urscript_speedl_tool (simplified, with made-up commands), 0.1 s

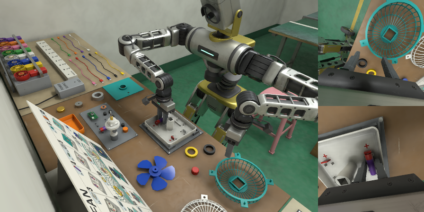R 31 695 785, 0 100 0, -62 0 79, 26. L 282 619 549, 0 100 0, -60 0 -80, 64. Base. Camera 718, 1 62 79, 100 -2 0

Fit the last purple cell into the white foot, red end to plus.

right: speedl(in_tool([0.000, 0.000, -0.090, 0.00, 0.00, 0.00]), a=5)
right: rq_move(196)
left: speedl(in_tool([0.000, 0.000, 0.000, 0.00, 0.00, 0.00]), a=5)
left: rq_move(107)
set_base([0.000, 0.000, 0.00])
